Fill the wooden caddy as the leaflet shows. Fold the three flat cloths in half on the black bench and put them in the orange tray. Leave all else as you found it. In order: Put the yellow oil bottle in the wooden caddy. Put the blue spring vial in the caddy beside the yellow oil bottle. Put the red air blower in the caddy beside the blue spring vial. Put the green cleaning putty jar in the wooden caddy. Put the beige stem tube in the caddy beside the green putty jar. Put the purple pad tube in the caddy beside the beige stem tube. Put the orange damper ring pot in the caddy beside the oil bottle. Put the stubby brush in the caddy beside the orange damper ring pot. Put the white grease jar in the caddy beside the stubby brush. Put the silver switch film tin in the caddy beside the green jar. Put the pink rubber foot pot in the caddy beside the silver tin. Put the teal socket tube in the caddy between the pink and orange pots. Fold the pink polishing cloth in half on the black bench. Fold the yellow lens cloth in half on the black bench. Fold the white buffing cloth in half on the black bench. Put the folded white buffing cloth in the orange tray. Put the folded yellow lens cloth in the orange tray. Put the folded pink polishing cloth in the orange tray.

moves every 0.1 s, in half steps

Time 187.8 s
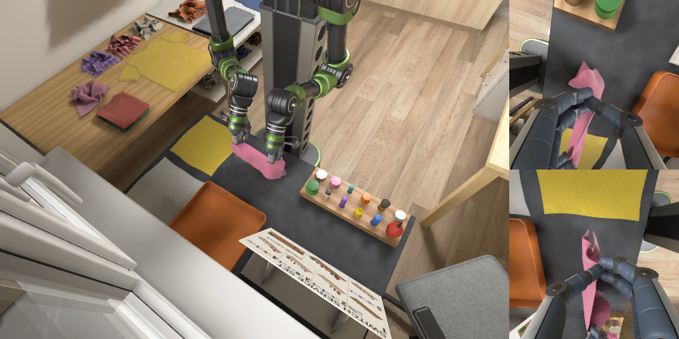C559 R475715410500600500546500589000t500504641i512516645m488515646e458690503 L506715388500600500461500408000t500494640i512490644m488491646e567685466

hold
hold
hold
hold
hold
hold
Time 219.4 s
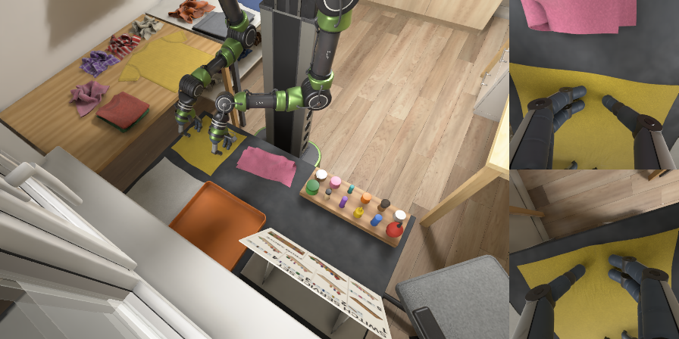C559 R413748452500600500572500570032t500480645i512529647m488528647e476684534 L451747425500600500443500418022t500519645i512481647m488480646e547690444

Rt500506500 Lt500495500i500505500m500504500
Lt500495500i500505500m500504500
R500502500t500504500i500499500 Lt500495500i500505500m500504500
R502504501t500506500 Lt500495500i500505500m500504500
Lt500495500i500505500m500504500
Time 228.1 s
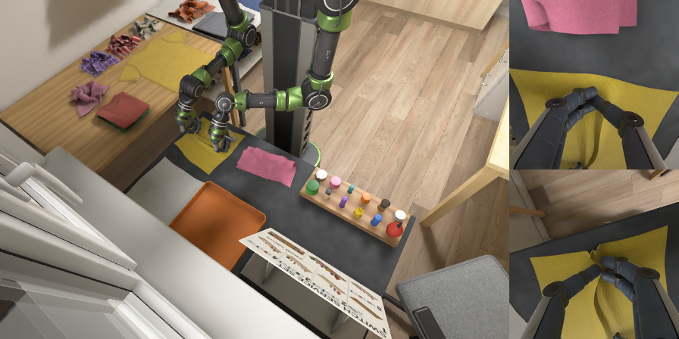C559 R413748452500600500572500570000t500501642i512517646m488517645e476684534 L451747425500600500443500418000t500501645i512496648m488496647e547690444

L498488499t500513500i500489499m500488500
R500504500 L500486500t500523500i500474500m500475500
L500488500t500527501i500478500
Lt500520500i500481500m500482500
Lt500511500
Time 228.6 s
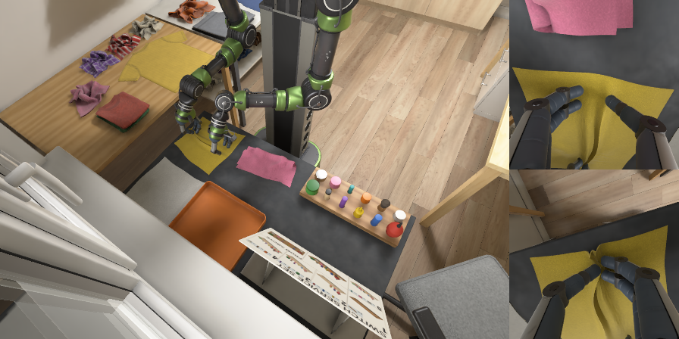C559 R413748452500600500572500570000t500501642i512517646m488517646e476684534 L451745425500600500443500418037t500528646i512475647m488473647e547690444

hold
hold
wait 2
L500504500
L500508500
L500510500
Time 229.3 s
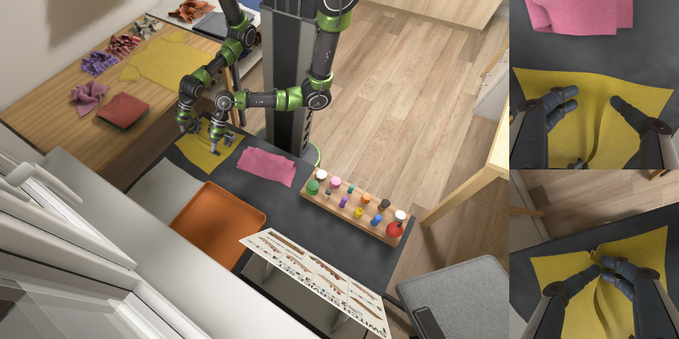C559 R413748452500600500572500570000t500501642i512517646m488517646e476684534 L451746425500600500443500418046t500532645i512469647m488469646e547690444

L500510500
L500508500
hold
hold
hold
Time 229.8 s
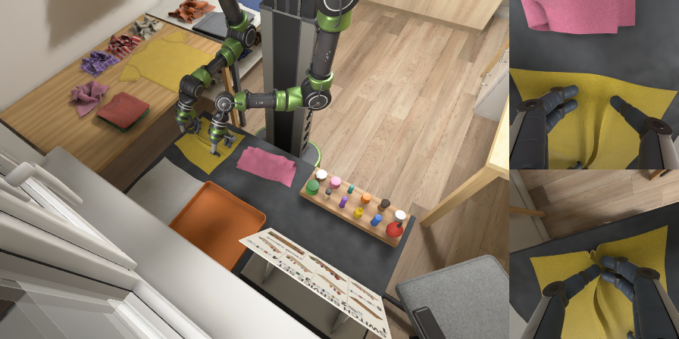C559 R413748452500600500572500570000t500501642i512517646m488517646e476684534 L450747425500600500443500418046t500532645i512469647m488469646e547690444

hold
hold
L503504500
L503506500
L500508500
L500508500
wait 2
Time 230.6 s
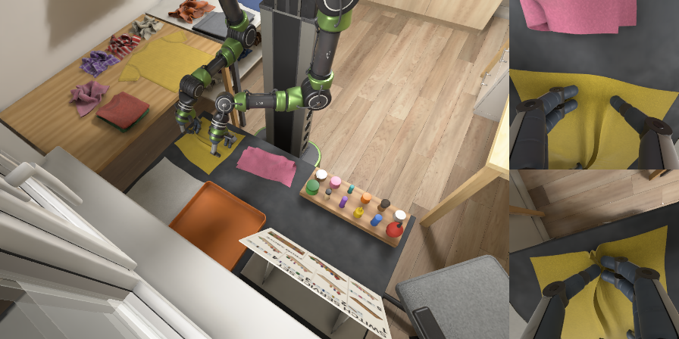C559 R413748452500600500572500570000t500501642i512517646m488517645e476684534 L451748425500600500443500418046t500532645i512469646m488469646e547690444

Ri500494498 L500504500
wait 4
Lt500495500i500504500m500505500
L500506500
Li500505500
Lt500495500m500505500
L500504500t500495500i500501500m500505500
Lt500495500i500500501
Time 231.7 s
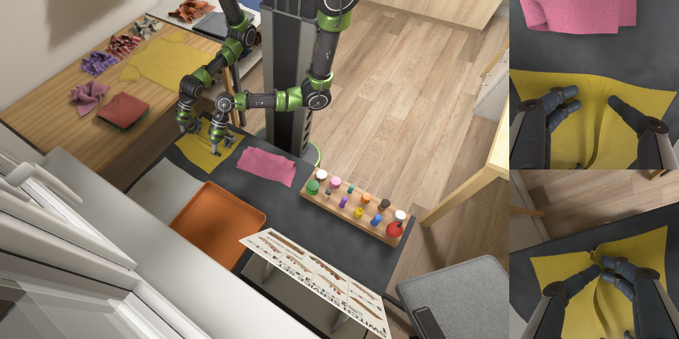C559 R413748452500600500572500570000t500501642i512517646m488517645e476684534 L451748425500600500443500418039t500528646i512469647m488475646e547690444

Lt500499500m500505500
Lm500504500
Li500501500m500504500
Lm500505500
hold
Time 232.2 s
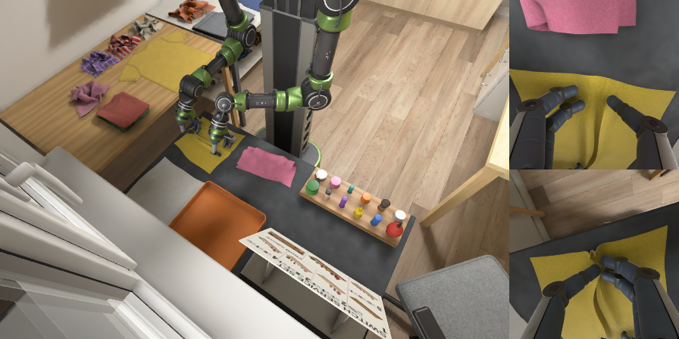C559 R413748452500600500572500570000t500501642i512517646m488517645e476684534 L451748425500600500443500418035t500527646i512469647m488481646e547690444

Lm500505500
Lm500505500
Lm500505500
Lm500505500
Lm500505500
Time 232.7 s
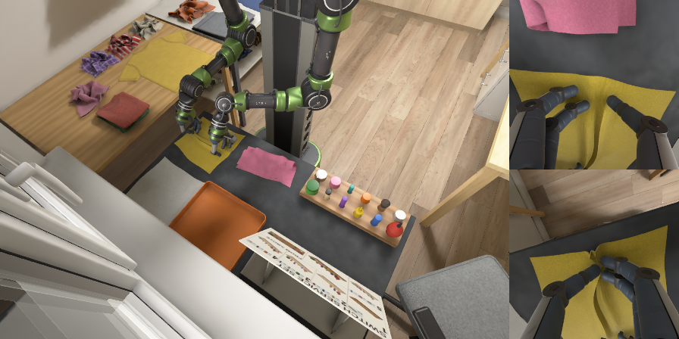C559 R413748452500600500572500570000t500501642i512517646m488517645e476684534 L451748425500600500443500418032t500527646i512469647m488488647e547690444

Lm500505500
Lm500505500
Lm500505500
L500506500m500505500
Lm500506500
L500506500t500497499i500502500m500503499
